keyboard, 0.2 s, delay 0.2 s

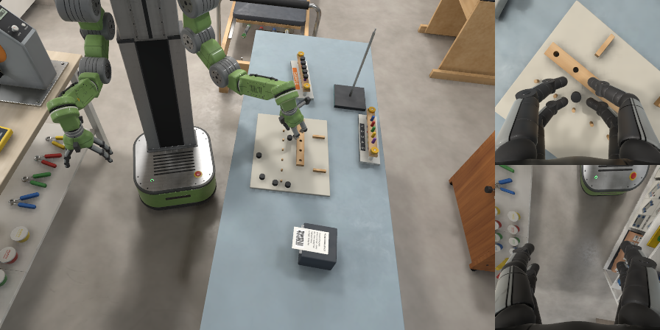R -528 1081 777, 0 100 0, 98 0 19, 126, tips 18 -74 147, 18 74 147, -18 74 147, -18 -74 147. L 242 1079 948, 29 94 19, 53 0 -85, 30, tips 18 22 147, 18 -23 147, -18 -23 147, -18 23 147. Base. Camera 1143, 4 82 58, 100 -5 0

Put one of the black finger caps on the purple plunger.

L> f12 x1
